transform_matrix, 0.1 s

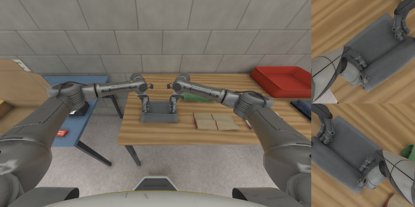R 591 -121 43, -70 7 -71, 71 12 -69, 26, tips 15 29 134, 25 72 135, 6 72 135, -11 72 131. L 592 67 42, -70 -8 -71, -71 12 69, 27, tips 15 -29 134, 24 -72 135, 6 -72 136, -12 -72 131. Base. Head 0 49. Camera 136 0 644, 66 0 -75, 0 -100 0
right matrix: -0.033 0.714 -0.700 0.591 0.990 0.117 0.073 -0.121 0.134 -0.691 -0.711 0.043; gripper: 0.026; thumb: 0.015 0.029 0.134; index: 0.025 0.072 0.135; middle: 0.006 0.072 0.135; ring: -0.011 0.072 0.131
left matrix: -0.035 -0.713 -0.700 0.592 -0.990 0.123 -0.075 0.067 0.140 0.690 -0.710 0.042; gripper: 0.027; thumb: 0.015 -0.029 0.134; index: 0.024 -0.072 0.135; middle: 0.006 -0.072 0.136; ring: -0.012 -0.072 0.131
base: 0.000 0.000 0.000
head: 0.001 0.848

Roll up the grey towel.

right matrix: -0.032 0.794 -0.607 0.592 0.990 0.110 0.091 -0.121 0.139 -0.598 -0.789 0.055; middle: 0.007 0.073 0.136
left matrix: -0.035 -0.793 -0.608 0.593 -0.990 0.110 -0.086 0.067 0.135 0.599 -0.789 0.054; index: 0.025 -0.073 0.136; middle: 0.006 -0.071 0.136; ring: -0.012 -0.072 0.132
